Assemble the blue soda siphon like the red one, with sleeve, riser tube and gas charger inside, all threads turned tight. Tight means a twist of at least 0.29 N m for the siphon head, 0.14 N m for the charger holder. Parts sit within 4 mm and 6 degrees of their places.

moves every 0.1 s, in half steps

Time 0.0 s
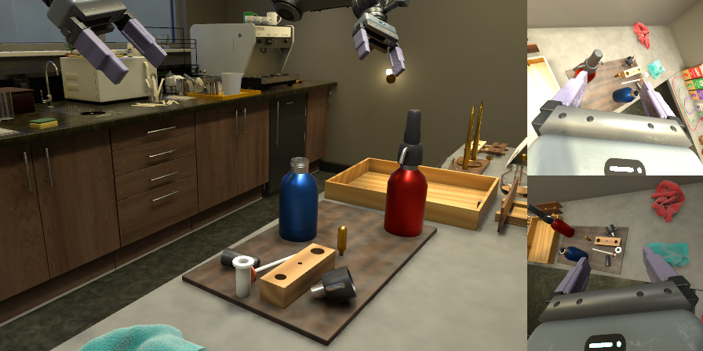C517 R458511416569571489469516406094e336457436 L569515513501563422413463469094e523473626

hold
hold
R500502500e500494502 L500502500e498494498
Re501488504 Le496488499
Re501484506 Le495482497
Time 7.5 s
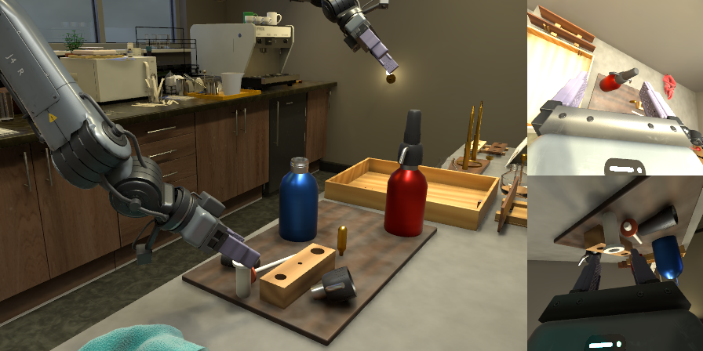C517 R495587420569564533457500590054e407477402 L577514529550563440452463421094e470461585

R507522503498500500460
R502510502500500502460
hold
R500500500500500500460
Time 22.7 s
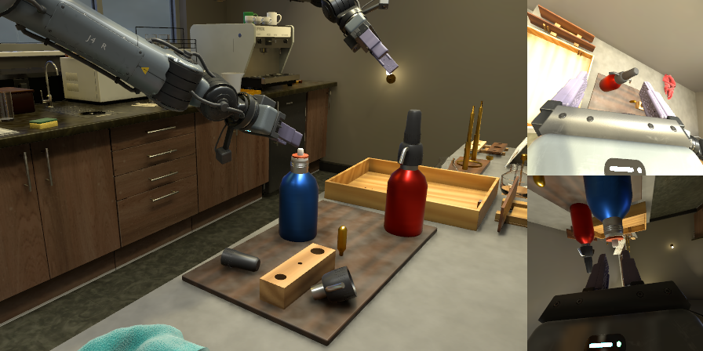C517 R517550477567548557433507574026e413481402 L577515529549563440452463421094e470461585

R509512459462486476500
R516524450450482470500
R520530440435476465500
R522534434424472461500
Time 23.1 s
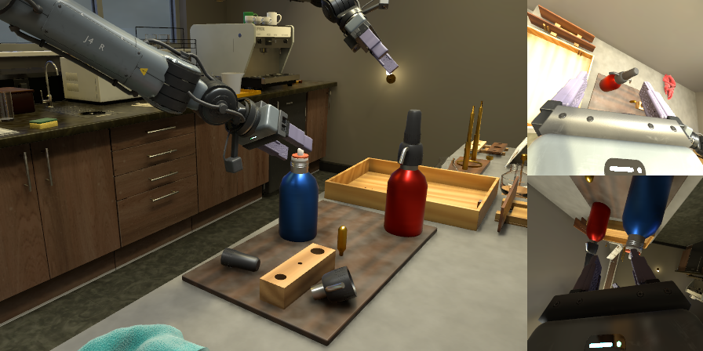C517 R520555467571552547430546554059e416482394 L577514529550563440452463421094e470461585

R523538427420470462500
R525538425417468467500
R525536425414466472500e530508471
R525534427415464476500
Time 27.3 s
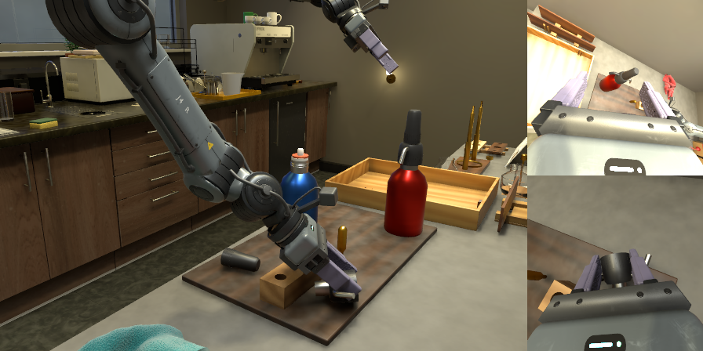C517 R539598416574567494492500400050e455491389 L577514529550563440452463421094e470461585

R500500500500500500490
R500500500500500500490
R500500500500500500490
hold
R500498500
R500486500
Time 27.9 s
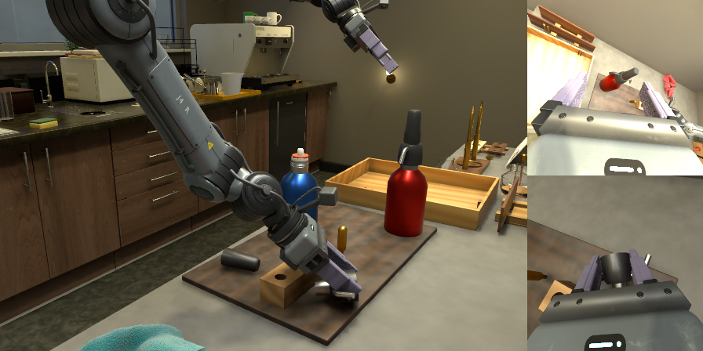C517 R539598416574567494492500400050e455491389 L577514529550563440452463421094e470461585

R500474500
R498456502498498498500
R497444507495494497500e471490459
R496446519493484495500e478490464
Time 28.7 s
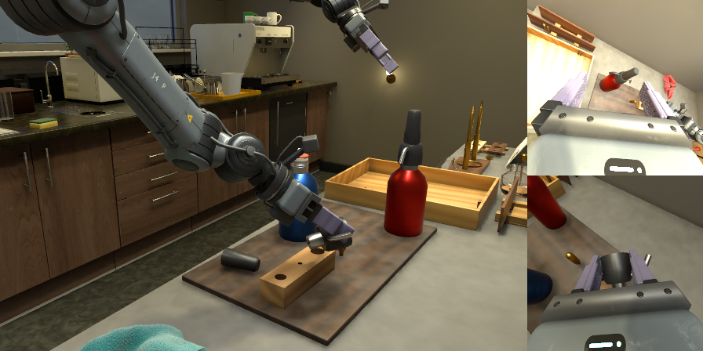C517 R535578430580559513524489403050e449487375 L577514529550563440452463421094e470461585

R452482599513450485500
R444500600514446491500
R439518597512442497500
R443536588502442508500
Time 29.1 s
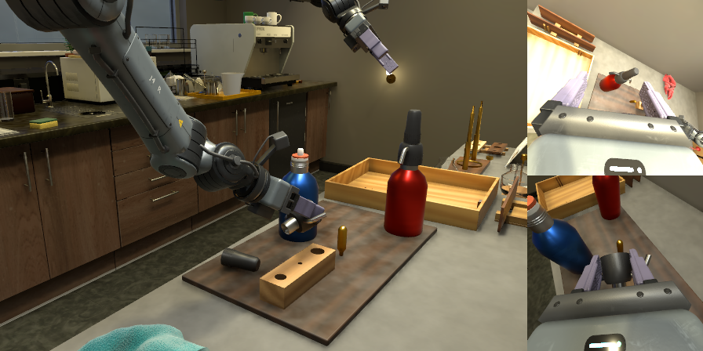C517 R522580452570552549560495420050e452487372 L577514529550563440452463421094e470461585

R450548579491446516500
R463548563488458519500
R473544547486470521500
R484542528489480517500
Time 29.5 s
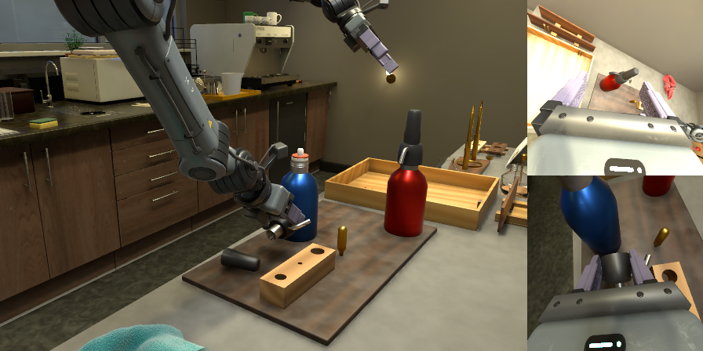C517 R515590464546565561581499441050e462487375 L577514529550563440452463421094e470461585

R493540516494490510500
R497536507
R498526502
R502516498
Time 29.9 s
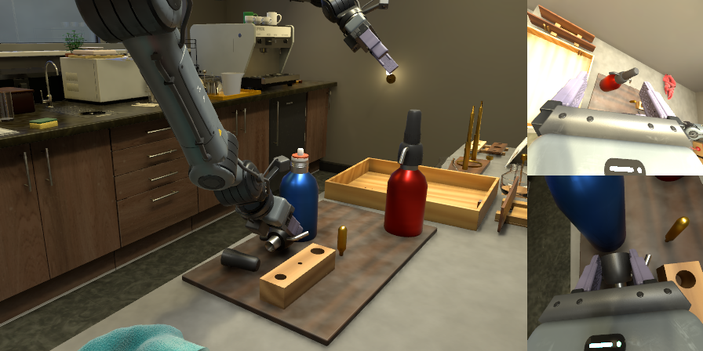C517 R514597466542567561582500443050e465489382 L577514529550563440452463421094e470461585

R502510498
hold
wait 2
R500500500500500500510
hold
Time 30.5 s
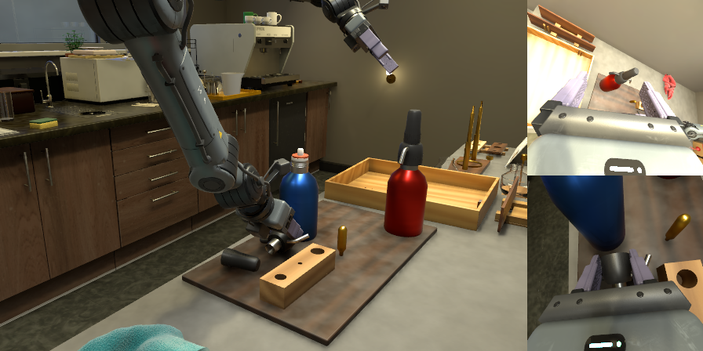C517 R514598465542567561582500443050e466489383 L577514529550563440452463421094e470461585

hold
hold
R500494498
R497484497
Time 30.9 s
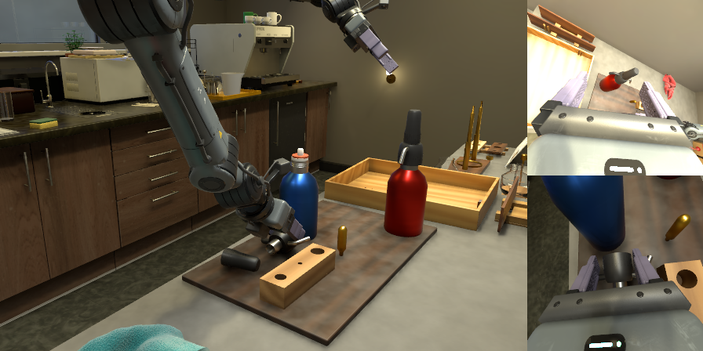C517 R514597465542567561582500443060e465489382 L577514529550563440452463421094e470461585

R494468493
R492452490
R491450486498500500483
R489464486497498503500
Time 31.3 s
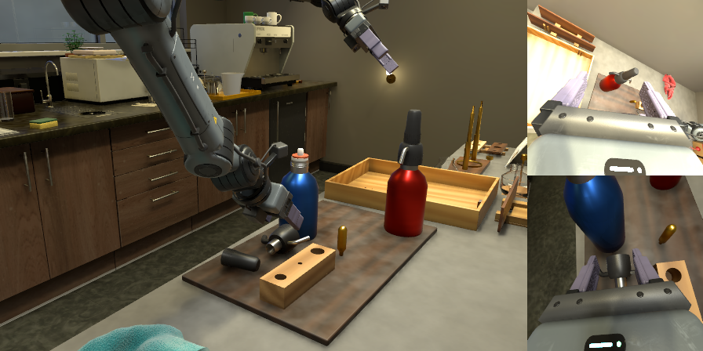C517 R512588463542568560582500443060e464486372 L577514529550563440452463421094e470461585

R482478483492498508500e491488467
R476488476485498514500
R472492465478500519500
R474492457473502518500
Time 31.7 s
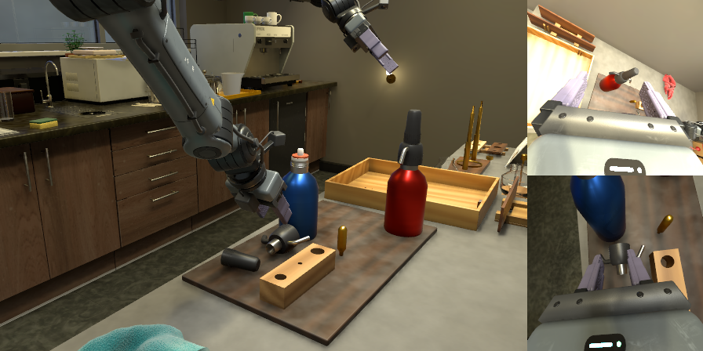C517 R507585458535578553583501444043e463483365 L577514529550563440452463421094e470461585

R479492460476500513500
R483492471484500510500
R493494485491500504500
R497498495
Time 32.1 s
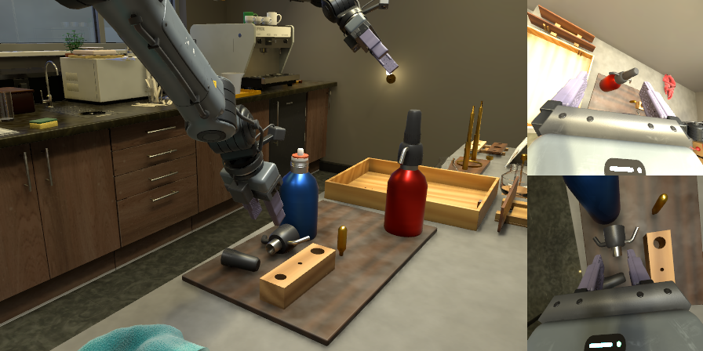C517 R504583451529586541582500443043e463481360 L577514529550563440452463421094e470461585

hold
hold
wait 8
R502512502
R505528503500498502500
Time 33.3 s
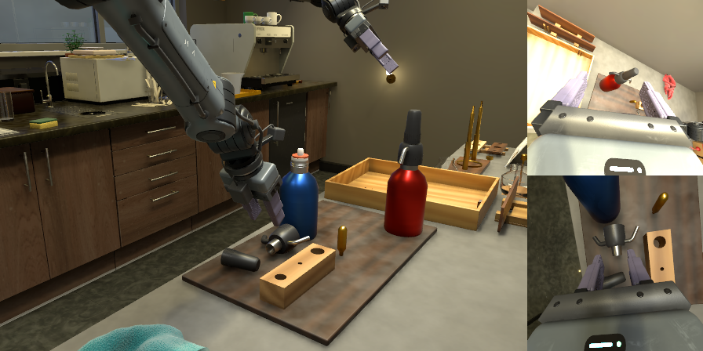C517 R504584451529586541582500443043e464481361 L577514529550563440452463421094e470461585

R510548508500496502500
R514562509498494500500
R510560510
R508552508500498500500
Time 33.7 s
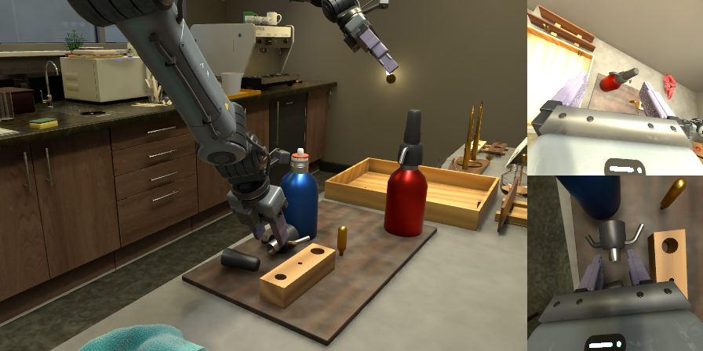C517 R506596453527587542584500446043e467485370 L577514529550563440452463421094e470461585

R505544505
R503534505500500502460
R501520504500500500460
R502508502500500500460
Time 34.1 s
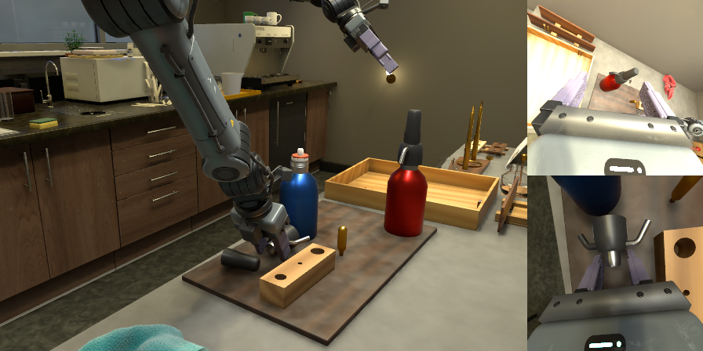C517 R507603454526587542584500446043e468487377 L577514529550563440452463421094e470461585

hold
R502500500500500500465
hold
hold
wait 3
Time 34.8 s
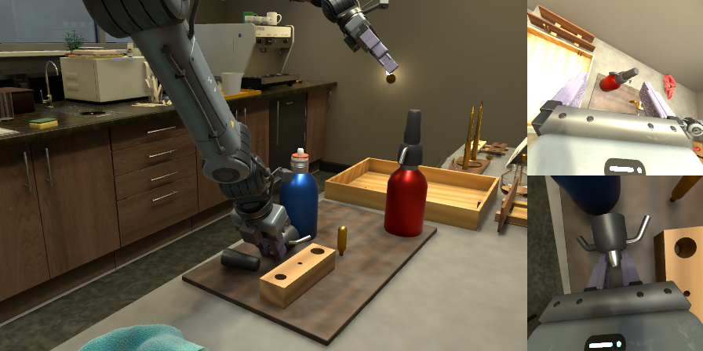C517 R507604454526587542584500446024e468487377 L577514529550563440452463421094e470461585

R500486500 L493506497497498503500
R500470500 L487514495492494508500
R500454498502504502500 L473528489485490516500
R498442500507510505500 L462540484478486521500
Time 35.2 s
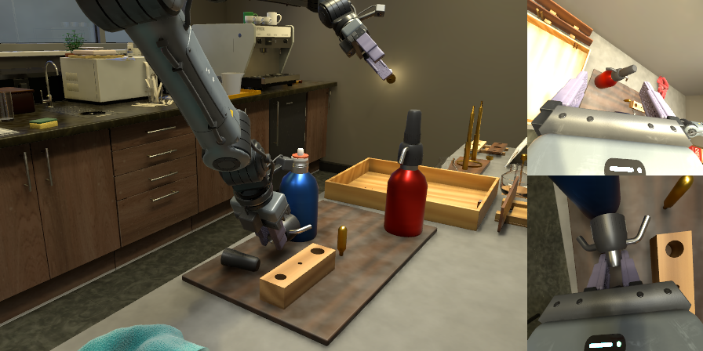C517 R508596454527586543583502444024e468486372 L573519527548562438460452422094e468462584

R492442500519522510500e472486455 L446554477470480531500
R487444499531534518500e458488456 L434562469463474539500
R487436499541548528500 L422572464459468546500
R490426502547558535500 L418578463458464552500
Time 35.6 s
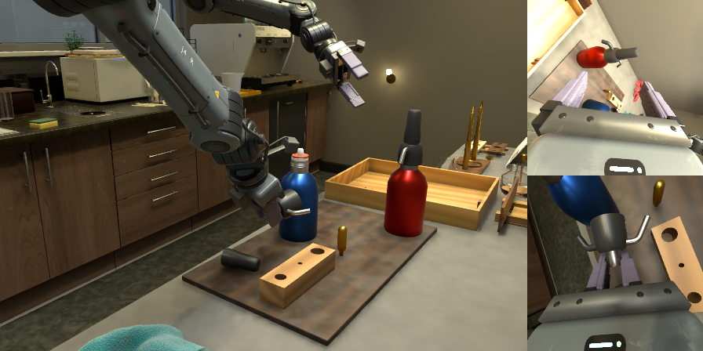C517 R505582454527579555561530427024e460482362 L558533521543557430495424435094e459469580

R494422510552560542500 L416578463456464553500
R499420515555560547500 L416578463456462553500
R507420521556560551500 L418578463458462552500
R512420526559556555500 L418578461460462550500e439536446
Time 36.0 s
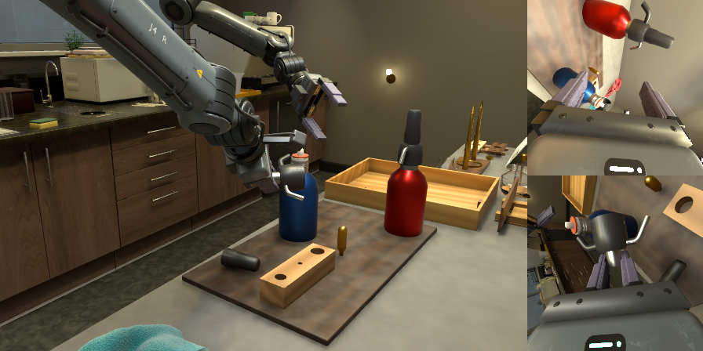C517 R505565458530563572507574433024e450479356 L540550512543550425542415468094e447477572

R517420533561552556500 L418576463461460547500e436534440
R522420536562546558500 L418576463461458547500e437528436
R523422540563540562500 L422576464459452548500
R523422542561536564500 L428578460457446548500
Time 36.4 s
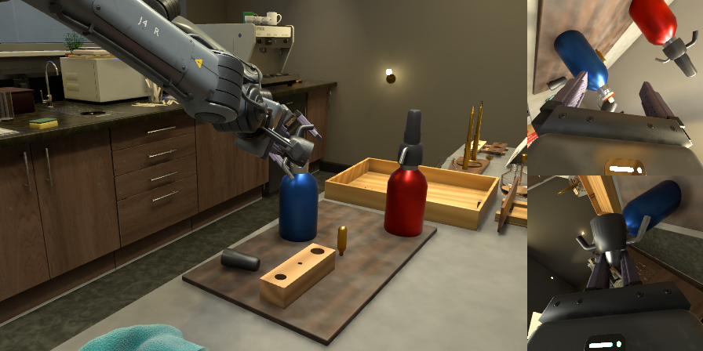C517 R510547466533540586453585478024e444479358 L522567504552544426574434513094e433484557

R523430542560532569500 L438576460456440551500
R526440543557528574500 L451570462458438550500
R531456547552524577500 L464562465461440547500
R531472547543520577500 L471552470464444541500
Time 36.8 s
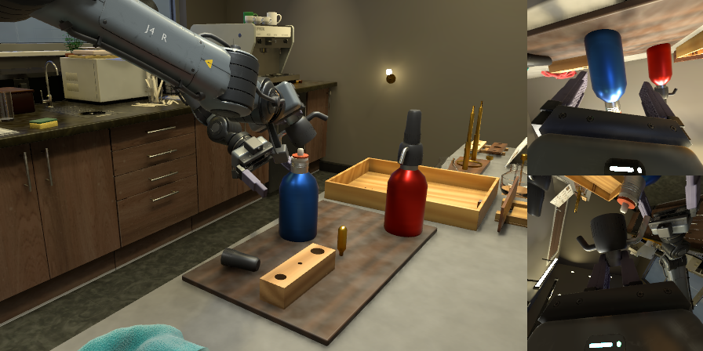C517 R516536476534523591414546521024e441483367 L512582496567544440573475564094e424488538

R530484545534514570500 L478540476470454533500
R527494537525512560500 L484528481477464526500
R520506528518508545500 L491518488483476516500
R513514520511506530500 L492512492490486510500
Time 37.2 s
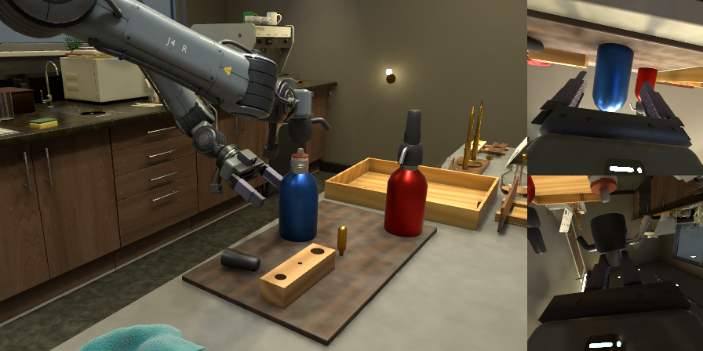C517 R521536483532520593405504532024e443488378 L508588492573546449558499582094e421488526

R508520508505504515500
R502522502 L500502498
L500502500500500500500
R500504500
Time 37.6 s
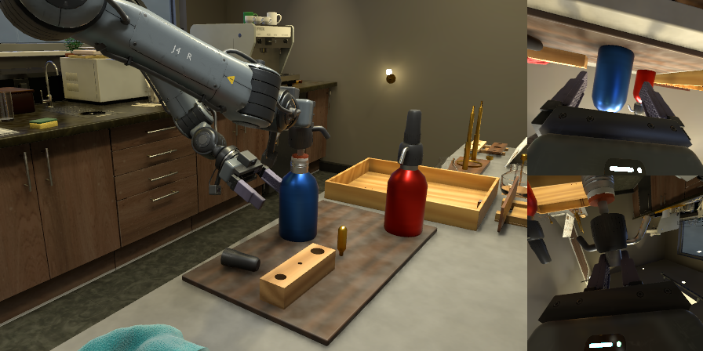C517 R521539484533520592406499534024e445489380 L508588492573547450556500583094e421488524

hold
hold
hold
R500500502495500503500
R501502504487500505500
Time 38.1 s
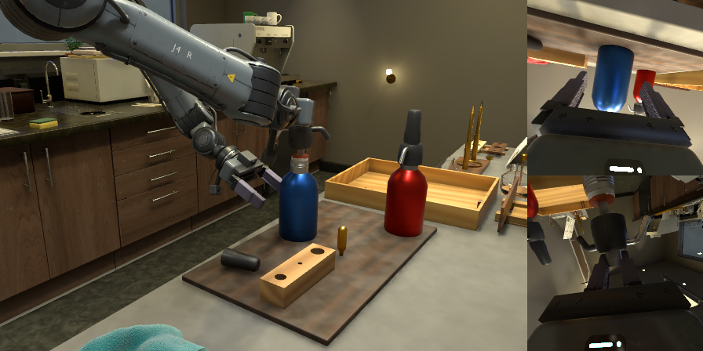C517 R522539484532523592406499534024e445489380 L508588492573547450556500583094e421488524

R504502507479500507500 L509500494
R506504507473498510500 L519500484
R505506505477500509500 L533502474
R503510503485500505500 L541504471
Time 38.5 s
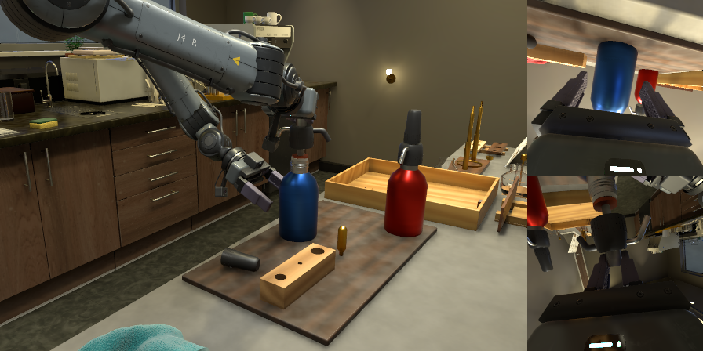C517 R522540485530540586406499534024e445489381 L514588488573547450556500583094e424489523

R498516502493500504500 L544506468
R500518500 L542508468
R500520500 L536506476
R500520502 L523504485
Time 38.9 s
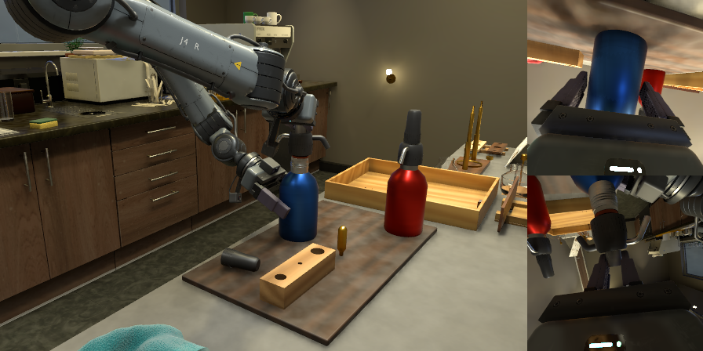C517 R522544486530542586406499534024e446489382 L522590482573547450556500583094e433491520

R500522500 L512502491
R500520498500500500517 L507502494502500500460
R500516500 L503500497502500500460
R500512500 L502500500500500500460
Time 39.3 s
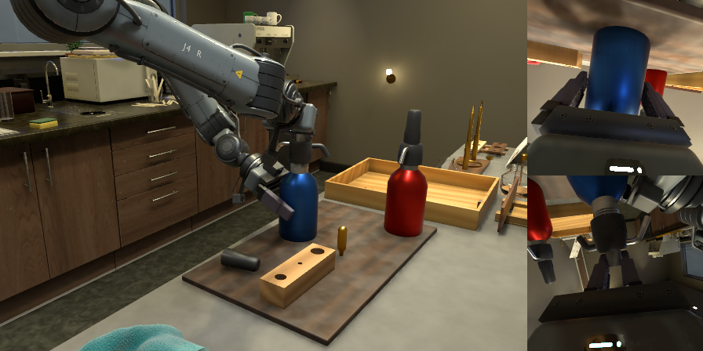C517 R523548486530542586406499534024e447489383 L523590481573547451556499583093e435491519

R500506500
L498500500500500500460
L500500500500500500490
L502500500500502500490
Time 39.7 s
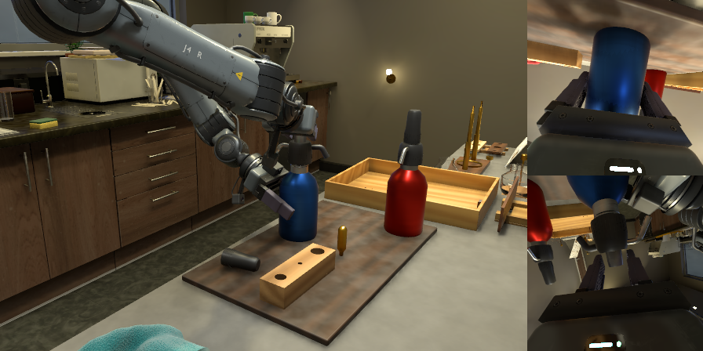C517 R522549486530542586406499534041e448489383 L523590481573547451556499583087e435491519

L502500500500502500490
hold
hold
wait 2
R500500500488500503500
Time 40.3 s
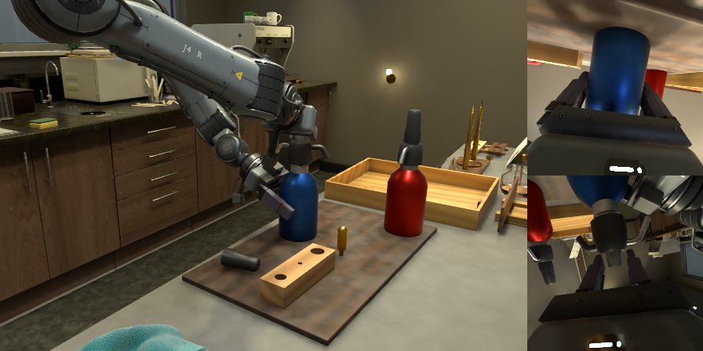C517 R522549485530543585406499534041e448489383 L523590481573547450557499582087e435491520

R500498502473500508500e497502507
R500496502454500516500
R500496498438500524500
R501500494426500526500
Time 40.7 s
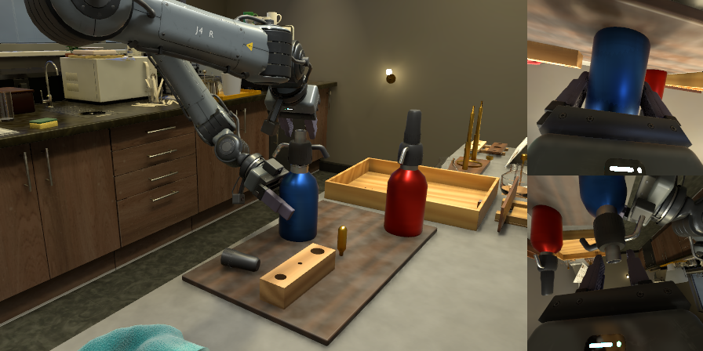C517 R522549485521575562406499534041e450490386 L523590481573547450557499582087e435491520

R500506492422500527500
R500508492422500525500
R500510490424496525500
R498506492440478517500
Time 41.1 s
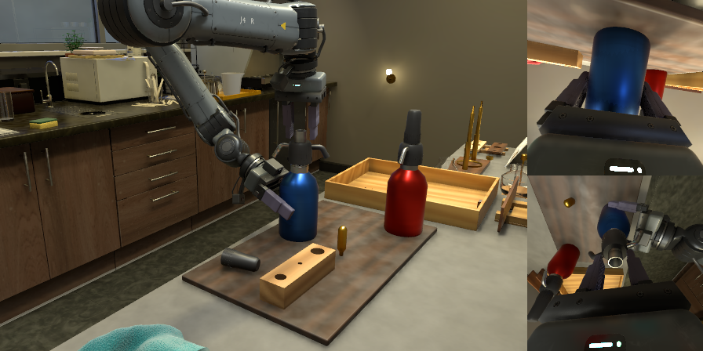C517 R522550484505599513405500531041e463491406 L523590481573547450557499582087e435491520

R499504494461454509500
R499504494478428503500
R500500500492406502500
R500500500498392500500
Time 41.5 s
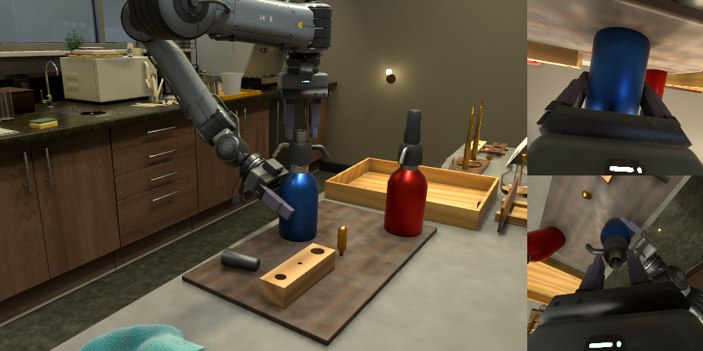C517 R522551483500600500404500472041e470489416 L523590481573547450557499582087e435491520

R502500500498388500500
R500500500498388502500e525492511
R500500502500388502500e514494507
R500500500500390502500e507498503
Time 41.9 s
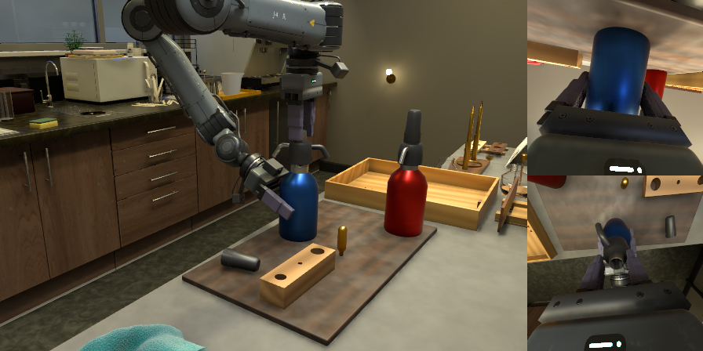C517 R522551483500600500458500409041e475487418 L523590481573547450557499582087e435491520

R502500498500388500500e500500500
R500500500500388500500e500502500
R500500500500388500500e498502500
R500500502500386500500e498500500
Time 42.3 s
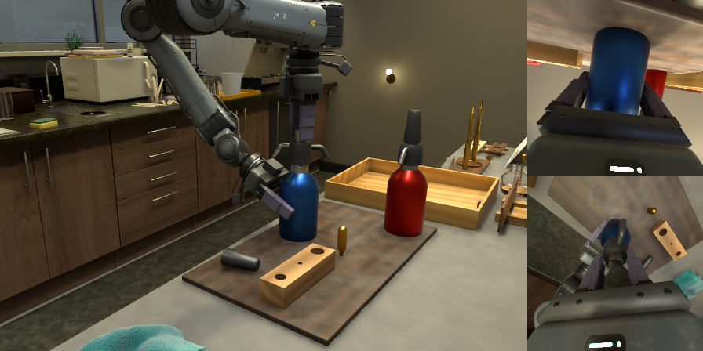C517 R522551483500600500541500409041e475488418 L523590481573547450557499582087e435491520

R500500500500388500500e498500498
R500500498500396500500e500500500
R502500498500408500500e502498500
R502500500500430500500
